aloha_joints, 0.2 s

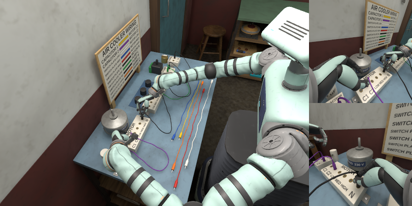R joints 64 25 -44 71 83 -47 49, 619 52 830, -19 69 -69, 96 28 1, 0, tips 16 34 105, 16 44 106, 6 37 57. L joints 53 60 -30 80 125 -64 27, 605 224 902, -20 -69 -69, -96 28 0, 12, tips 13 -22 104, 13 -57 105, 5 -36 62. Torso joints 180. Base. Camera 328 592 1581, 25 -63 -74, -93 -36 -2
[0.925, 1.039, -0.532, 1.392, 2.190, -1.120, 0.478, 0.15, 0.013, -0.022, 0.104, 0.013, -0.057, 0.105, 0.005, -0.036, 0.062, 1.111, 0.441, -0.769, 1.240, 1.453, -0.823, 0.861, 0.00, 0.016, 0.034, 0.105, 0.016, 0.044, 0.106, 0.006, 0.037, 0.057, 0.180, 0.000, 0.000, 0.000]

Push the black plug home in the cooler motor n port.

[0.931, 1.037, -0.533, 1.388, 2.190, -1.122, 0.479, 0.15, 0.013, -0.022, 0.104, 0.013, -0.056, 0.105, 0.005, -0.036, 0.062, 1.105, 0.433, -0.772, 1.224, 1.452, -0.816, 0.843, 0.00, 0.014, 0.046, 0.100, 0.016, 0.033, 0.101, 0.006, 0.037, 0.055, 0.179, 0.000, 0.000, 0.000]
